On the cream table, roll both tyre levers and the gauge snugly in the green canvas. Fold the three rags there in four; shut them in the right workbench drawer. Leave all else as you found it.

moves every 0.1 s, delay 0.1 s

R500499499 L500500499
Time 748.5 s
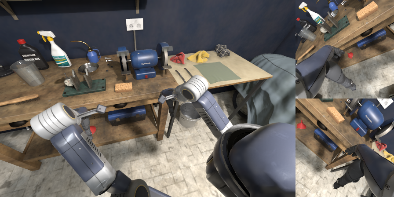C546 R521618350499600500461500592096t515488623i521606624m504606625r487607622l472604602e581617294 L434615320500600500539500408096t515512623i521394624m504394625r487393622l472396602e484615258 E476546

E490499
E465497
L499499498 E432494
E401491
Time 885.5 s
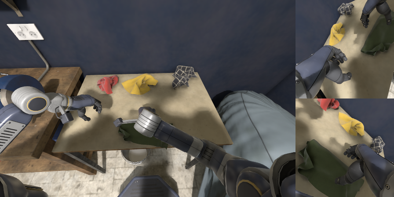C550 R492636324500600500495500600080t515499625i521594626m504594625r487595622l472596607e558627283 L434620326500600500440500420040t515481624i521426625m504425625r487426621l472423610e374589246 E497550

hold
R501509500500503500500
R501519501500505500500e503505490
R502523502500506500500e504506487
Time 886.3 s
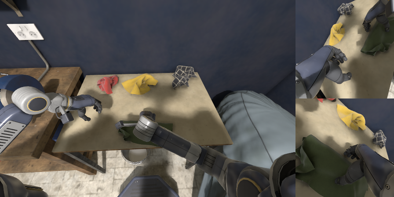C550 R492647325500600500504500600080t515499625i521594626m504594625r487595622l472596607e559630277 L434620326500600500440500420040t515481624i521426625m504425625r487426621l472423610e374589246 E497550

R501504499
R501504500
R501504500
hold
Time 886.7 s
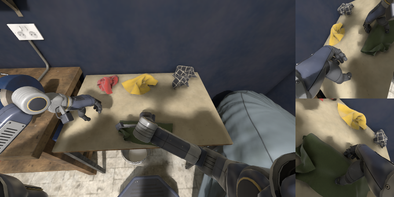C550 R492649325500600500504500600080t515499625i521594626m504594625r487595622l472596607e559631276 L434620326500600500440500420040t515481624i521426625m504425625r487426621l472423610e374589246 E497550

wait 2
R501500499i500501499m500499500l500499500
Rt500504499i500497499m500495500r500496500l500496502
Rt500504500i500496500l500497501
Rt500504500i500494500m500495500r500496500l500493502
Rt500506500i500494500m500495500r500496500l500492501
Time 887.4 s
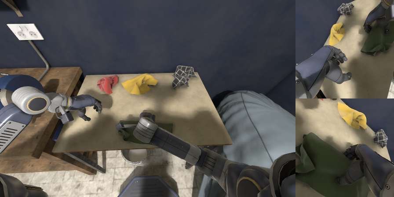C550 R492650325500600500504500600072t515503624i521590625m504589625r487591622l472591608e559631275 L434620326500600500440500420040t515481624i521426625m504425625r487426621l472423610e374589246 E497550

Rt500505500i500495500m500495500r500496500l500493501
Rt500505500i500494500m500495500r500495500l500495500
Rt500505500i500494500m500495500r500495500l500495500
Rt500505500i500495500m500495500r500495500l500495500
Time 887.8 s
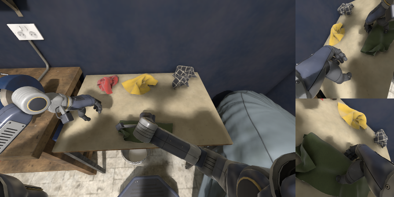C550 R492650325500600500504500600060t515507624i521582625m504583625r487585622l472582609e559631275 L434620326500600500440500420040t515481624i521426625m504425625r487426621l472423610e374589246 E497550

Rt500505500i500495500m500495500r500495500l500495500
Rt500505500i500495500m500495500r500495500l500495500
Rt500505500i500495500m500495500r500495500l500495500
Rt500505500i500495500m500495500r500495500l500495500
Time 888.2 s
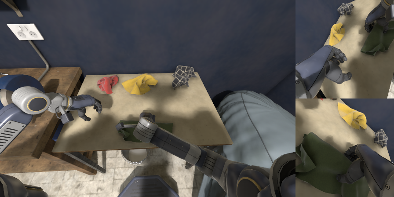C550 R492649325500600500504500600054t515510624i521578625m504579625r487580622l472576609e559631275 L434620326500600500440500420040t515481624i521426625m504425625r487426621l472423610e374589246 E497550

Rt500506500i500495500m500495500r500495500l500495500
Rt500501500i500495500m500495500r500495500l500495500
Ri500495500m500494500r500494500l500495500
Ri500494500m500494500r500494500l500495500
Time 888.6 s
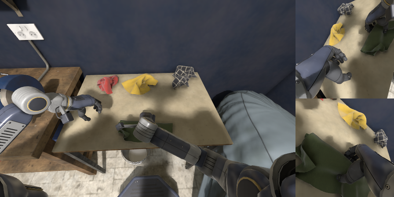C550 R492649325500600500503500600051t514509624i521574626m504576626r487575622l472570609e559631275 L434620326500600500440500420040t515481624i521426625m504425625r487426621l472423610e374589246 E497550

Ri500494500m500494499r500494499l500495500
Ri500494499m500493499r500494499l500495500
Ri500493499r500494499l500495500
Ri500493499m500494499l501495500
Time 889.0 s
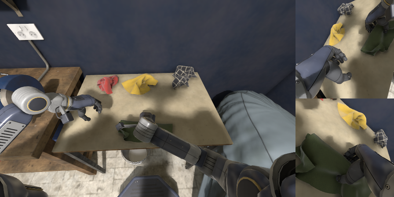C550 R492649325500600500504500600049t515506624i521570626m504570626r487569622l472563609e559631275 L434620326500600500440500420040t515481624i521426625m504425625r487426621l472423610e374589246 E497550

Rt500503500m500494500r500495500l501494500
Ri500499500r500495500l500495500
Rm500494500r500495500l500495500
Rm500493499r500494500l500495500
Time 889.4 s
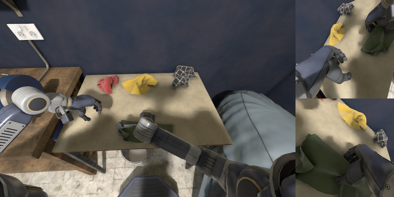C550 R492649325500600500504500600049t515504624i521568626m504567626r487566622l472557609e559631275 L434620326500600500440500420040t515481624i521426625m504425625r487426621l472423610e374589246 E497550

Rm500493499r500493499l500495500
Rt500506500i500498499m500497498r501494499l500501500
Rt501518499i499492498m500494497l500509500
Rt501529497i499487496m500492496r501494498
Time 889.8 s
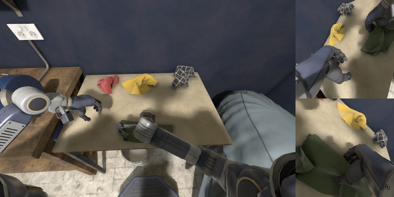C550 R492649325500600500503500600048t515504624i521567625m504566626r487565623l472556609e559631275 L434620326500600500440500420040t515481624i521426625m504425625r487426621l472423610e374589246 E497550

Rt502536495i499485496m500490496
Ri499485496m500489497l500501500
Rt502535495i500485496l500498500
Rt502526494i500484496m501489498r500498499l500494500
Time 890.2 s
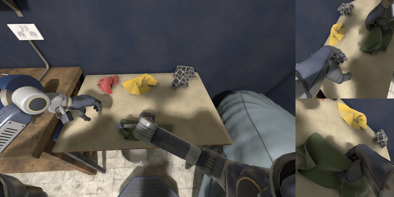C550 R492649325500600500503500600027t515519624i520561624m504561624r488560621l472562609e559631276 L434620326500600500440500420040t515481624i521426625m504425625r487426621l472423610e374589246 E497550

Rl500494500
Rt502528493i499484495m501488497l501495500
Rt502530492i499483494m500487496l501495500
Rt502530492i499482494m500486496l500496500
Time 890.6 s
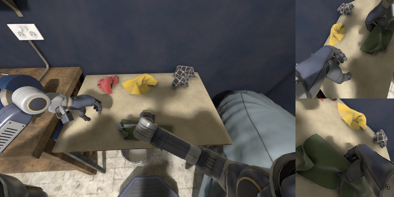C550 R492649325500600500503500600026t515518624i521559625m505559626r488558620l473555610e559631276 L434620327500600500440500420040t515481624i521426625m504425625r487426621l472423610e374590246 E497550

R501502499t502531492
Rt502532491i498482493m500486495l500497500
Rt503534490i497481493m500485494l500497500
hold
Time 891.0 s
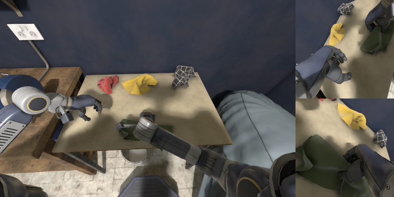C550 R492649325500600501503499600026t515517624i522558626m503558627r488558620l472551610e559631276 L434620327500600500440500420040t515481624i521426625m504425625r487426621l472423610e374590246 E497550

Ri497481493m502485494
Rt503535490i498480492m502484494
Ri499479492
Rt503536490i501478492m501482493
